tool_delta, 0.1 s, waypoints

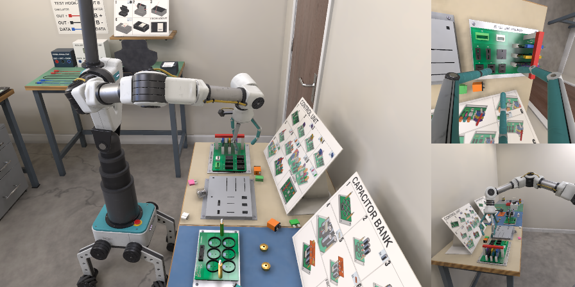R 95 692 1177, 1 96 29, 49 -26 83, 72, tips 0 -37 200, 39 23 200, -39 23 199. Base. Camera 799, -1 51 86, 100 2 0

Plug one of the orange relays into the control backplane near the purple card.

R477488500495504510487t500508500i493496500m507496500 B500499500
